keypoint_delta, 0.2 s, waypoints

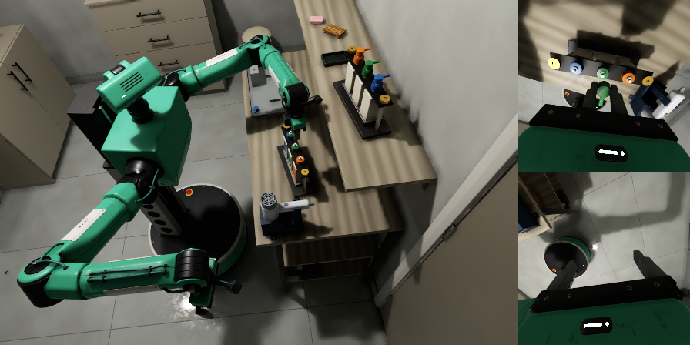R -221 919 234, 0 100 0, -11 0 -99, 110. L 44 997 850, -2 100 1, 24 1 -97, 24. Base. Camera 1250, -8 82 56, 99 10 0

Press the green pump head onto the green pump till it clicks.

R500500501500499500500499500 L500500500498500508502500492 B500499500
